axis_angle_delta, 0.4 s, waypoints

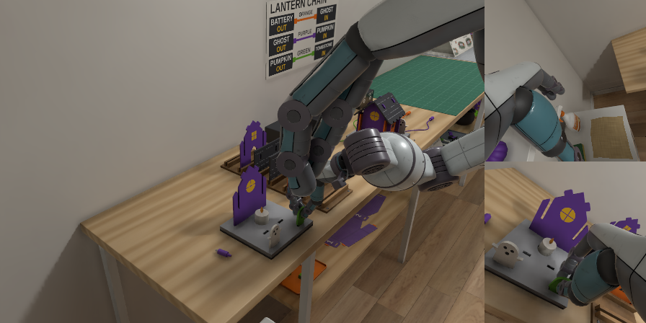R 690 -52 64, 12 -5 -99, 92 -38 13, 0, tips 22 47 153, 30 67 154, 6 68 154. L 503 545 525, 0 0 -100, -100 0 0, 119, tips 21 14 152, 30 -130 154, 6 -130 154. Base. Camera 528 810 667, 31 -83 -47, -94 -34 -2

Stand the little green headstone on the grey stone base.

right position: 0.4 0.0 0.0; thumb: 0.2 1.7 -0.6; index: -0.1 -1.1 -0.5; middle: 0.0 -0.6 -0.3
left position: 0.0 0.0 0.0
base: 0.0 0.0 0.0
